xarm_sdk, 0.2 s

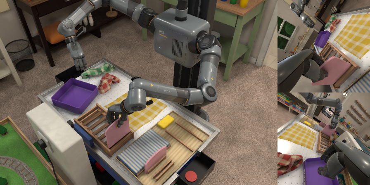R 540 -299 204, -1 0 -100, 37 93 0, 24, tips 17 26 123, 25 67 125, 6 67 124, -14 67 121. L 672 137 168, 29 1 -96, 7 100 3, 2, tips 17 -38 124, 24 -57 125, 6 -56 124, -13 -55 120. Base. Camera 1115 752 1070, -50 -52 -69, -70 72 -4
right.set_servo_cartesian([540.1, -298.5, 203.8, 180.0, -0.6, 158.5])
right.set_gripper_position(211)
right.move_thumb(17.2, 26.3, 123.4)
right.move_index(25.3, 66.6, 124.7)
right.move_middle(5.6, 66.8, 124.4)
right.move_ring(-14.4, 67.0, 121.0)
left.set_servo_cartesian([672.3, 137.1, 168.1, 178.5, 16.6, 175.8])
left.set_gripper_position(17)
left.move_thumb(16.8, -38.1, 123.5)
left.move_index(24.4, -56.7, 124.7)
left.move_middle(5.6, -56.5, 124.0)
left.move_ring(-13.3, -55.3, 120.4)
base.move(0.0, 0.0, 0.0)

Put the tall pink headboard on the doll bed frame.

right.set_servo_cartesian([540.0, -298.4, 203.8, 180.0, -0.6, 158.5])
right.set_gripper_position(213)
right.move_thumb(17.3, 26.2, 123.4)
right.move_index(25.4, 66.5, 124.8)
right.move_middle(5.6, 66.1, 124.0)
right.move_ring(-14.2, 66.8, 120.9)
left.set_servo_cartesian([672.5, 137.0, 162.9, 178.5, 16.6, 175.8])
left.set_gripper_position(0)
left.move_thumb(21.5, -68.2, 109.5)
left.move_index(23.3, -38.5, 116.6)
left.move_middle(5.6, -49.0, 120.5)
left.move_ring(-13.3, -51.0, 118.5)
